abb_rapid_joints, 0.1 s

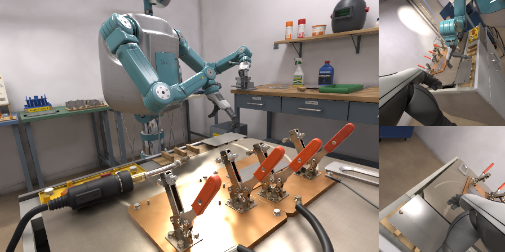R joints 35 7 -65 103 2 -111 91, 386 -23 869, -13 7 -99, 86 -49 -15, 96, tips 16 -35 109, 22 128 110, 4 126 112. L joints 24 49 -7 102 93 -86 -55, 424 284 1007, 4 -17 -98, -24 96 -18, 96, tips 15 12 123, 21 -106 124, 4 -106 125. Torso joints 372. Base. Camera 670 -1003 1119, -40 88 -24, 92 40 -6
T_ROB_R: MoveAbsJ [35.0,7.2,-64.8,102.6,1.9,-110.7,91.2], vmax, fine, tool0;
T_ROB_R: g_MoveTo 96.0;
T_ROB_R: Set_thumb [16.2,-34.9,108.6];
T_ROB_R: Set_index [21.5,127.8,109.6];
T_ROB_R: Set_middle [3.9,126.2,111.5];
T_ROB_L: MoveAbsJ [24.3,48.7,-6.6,102.1,93.4,-86.2,-54.8], vmax, fine, tool0;
T_ROB_L: g_MoveTo 96.0;
T_ROB_L: Set_thumb [15.1,12.0,123.1];
T_ROB_L: Set_index [21.2,-105.6,124.2];
T_ROB_L: Set_middle [4.1,-106.2,125.3];
Set_torso [371.7];
Set_base [0.0,0.0,0.0];

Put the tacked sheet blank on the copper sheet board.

T_ROB_R: Set_thumb [13.7,-36.6,106.6];
T_ROB_R: Set_index [21.4,129.2,107.8];
T_ROB_R: Set_middle [3.9,129.9,108.6];
